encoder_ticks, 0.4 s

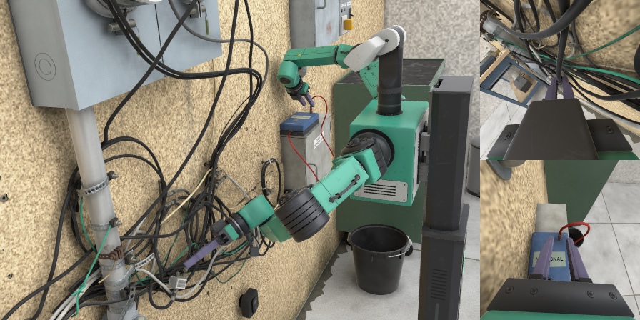R joints -37 138 17 62 -90 85 94, 474 -540 1021, -7 -72 -69, -99 10 0, 26. L joints 70 78 -111 124 0 -97 95, 455 427 869, 51 79 -35, 62 -62 -48, 9. Torso joints 674. Camera -192 1306 1550, 44 -82 -36, -89 -45 -8
1625,3615,2241,2758,1019,3017,3114,26,2841,2932,790,3457,2044,941,3129,9,674

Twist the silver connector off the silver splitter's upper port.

1628,3614,2240,2762,1018,3019,3115,26,2823,2873,804,3406,2054,864,3223,0,674
